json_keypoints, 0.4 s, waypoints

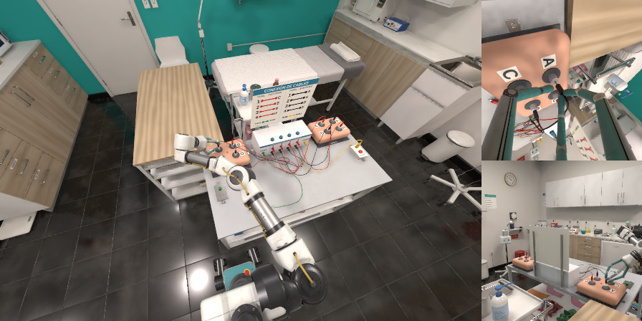R 834 -53 143, 38 -58 -72, 64 -40 66, 17, tips 0 -26 200, 7 6 200, -7 3 200. Base. Camera 148 -21 974, 52 -15 -84, -27 -96 0
{"arm": {"points": [789.1, 16.6, 229.1, 822.7, -46.0, 130.6, 846.1, -60.7, 154.9], "thumb": [0.0, -26.4, 199.6], "index": [7.4, 6.4, 200.3], "middle": [-7.5, 3.1, 200.1]}, "base": [0.0, 0.0, 0.000]}

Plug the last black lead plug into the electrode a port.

{"arm": {"points": [788.4, 17.9, 223.6, 826.7, -47.6, 130.0, 840.8, -56.5, 144.6], "index": [-0.9, 4.2, 197.4], "middle": [1.2, 2.5, 197.3]}}
